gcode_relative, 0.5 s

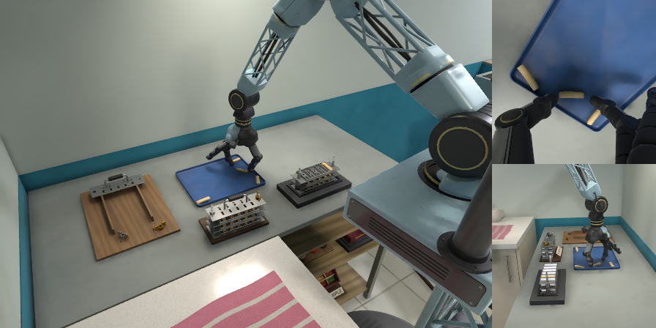R 733 124 858, 3 2 -100, 86 51 4, 58, tips 0 -41 176, 30 125 157, 0 40 178, -30 124 157. Base. Camera -162 745 1590, 67 -49 -56, -58 -82 1

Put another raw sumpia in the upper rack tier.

G91 G1 X-2.7 Y-1.8 Z-9.7 A-1.1 B2.2 C-0.1 S58.3
